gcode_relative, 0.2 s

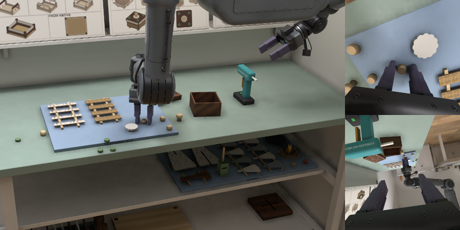R 381 -290 1009, 0 87 -49, -100 0 0, 70. L 373 181 805, 0 0 -100, 50 87 1, 33. Base. Camera -1166 676 1630, 83 -33 -44, -35 -94 4

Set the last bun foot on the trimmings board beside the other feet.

G4 P0
